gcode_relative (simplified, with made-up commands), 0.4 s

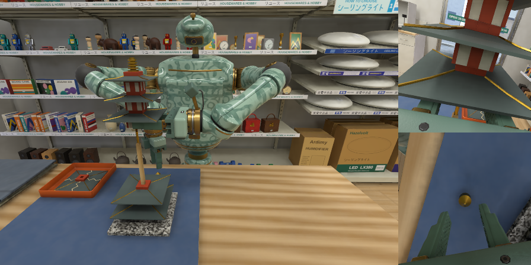R 420 -114 79, -1 -1 -100, 76 65 -1, 40. L 609 -71 314, 8 -100 0, -100 -8 1, 45. Base. Camera 1048 128 459, -93 -11 -36, -11 99 0

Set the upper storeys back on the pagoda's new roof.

T1 G91 G1 X0.6 Y0.8 Z-2.5 A-0.1 B0.0 C0.5 S40.3
T2 G91 G1 X0.1 Y-7.6 Z0.2 A0.0 B0.0 C0.0 S35.2
